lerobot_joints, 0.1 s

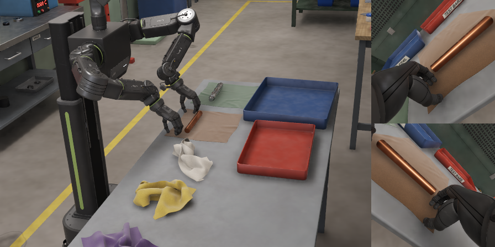R joints 98 61 -125 135 30 -65 95, 433 -202 833, 3 0 -100, 100 -1 3, 30, tips 12 18 104, 18 61 106, 3 60 105, -11 61 102, -23 63 92. L joints 102 15 -124 121 45 -73 122, 439 7 833, 3 0 -100, -100 0 -3, 29, tips 13 -19 104, 18 -60 105, 3 -60 105, -10 -61 102, -23 -63 92. Torso joints 657. Base. Camera 1103 -1980 1757, -30 86 -43, 95 30 -5
{"right_j1.pos": 98.2, "right_j2.pos": 60.7, "right_j3.pos": -124.9, "right_j4.pos": 135.1, "right_j5.pos": 29.9, "right_j6.pos": -65.1, "right_j7.pos": 94.7, "right_grip.pos": 37, "right_thumb_x.pos": 12.5, "right_thumb_y.pos": 17.9, "right_thumb_z.pos": 104.1, "right_index_x.pos": 17.6, "right_index_y.pos": 60.8, "right_index_z.pos": 105.8, "right_middle_x.pos": 3.1, "right_middle_y.pos": 60.5, "right_middle_z.pos": 105.3, "right_ring_x.pos": -10.7, "right_ring_y.pos": 60.9, "right_ring_z.pos": 101.9, "right_little_x.pos": -22.8, "right_little_y.pos": 62.7, "right_little_z.pos": 91.6, "left_j1.pos": 102.5, "left_j2.pos": 14.5, "left_j3.pos": -124.3, "left_j4.pos": 121.2, "left_j5.pos": 44.9, "left_j6.pos": -73.1, "left_j7.pos": 121.6, "left_grip.pos": 36, "left_thumb_x.pos": 12.5, "left_thumb_y.pos": -18.8, "left_thumb_z.pos": 104.4, "left_index_x.pos": 17.6, "left_index_y.pos": -60.5, "left_index_z.pos": 105.3, "left_middle_x.pos": 3.4, "left_middle_y.pos": -60.3, "left_middle_z.pos": 105.3, "left_ring_x.pos": -10.4, "left_ring_y.pos": -60.9, "left_ring_z.pos": 102.2, "left_little_x.pos": -23.3, "left_little_y.pos": -62.6, "left_little_z.pos": 91.7, "t1.pos": 656.7, "forward.pos": 0.0, "left.pos": 0.0, "turn_left.pos": 0.0}

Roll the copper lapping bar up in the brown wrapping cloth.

{"right_j1.pos": 97.9, "right_j2.pos": 60.5, "right_j3.pos": -125.0, "right_j4.pos": 134.6, "right_j5.pos": 29.5, "right_j6.pos": -64.6, "right_j7.pos": 94.7, "right_grip.pos": 23, "right_thumb_x.pos": 13.5, "right_thumb_y.pos": 29.9, "right_thumb_z.pos": 102.2, "right_index_x.pos": 17.6, "right_index_y.pos": 52.7, "right_index_z.pos": 103.8, "right_middle_x.pos": 3.1, "right_middle_y.pos": 56.5, "right_middle_z.pos": 104.3, "right_ring_x.pos": -10.7, "right_ring_y.pos": 53.9, "right_ring_z.pos": 101.9, "right_little_x.pos": -22.8, "right_little_y.pos": 55.7, "right_little_z.pos": 91.6, "left_j1.pos": 102.3, "left_j2.pos": 14.5, "left_j3.pos": -124.5, "left_j4.pos": 120.7, "left_j5.pos": 44.6, "left_j6.pos": -72.9, "left_j7.pos": 121.5, "left_grip.pos": 22, "left_thumb_x.pos": 13.5, "left_thumb_y.pos": -30.8, "left_thumb_z.pos": 101.4, "left_index_x.pos": 17.6, "left_index_y.pos": -53.5, "left_index_z.pos": 104.3, "left_middle_x.pos": 3.4, "left_middle_y.pos": -56.3, "left_middle_z.pos": 104.3, "left_ring_x.pos": -10.4, "left_ring_y.pos": -54.9, "left_ring_z.pos": 102.2, "left_little_x.pos": -23.3, "left_little_y.pos": -56.6, "left_little_z.pos": 91.7, "t1.pos": 656.0, "forward.pos": -0.1, "left.pos": 0.1, "turn_left.pos": 0.0}
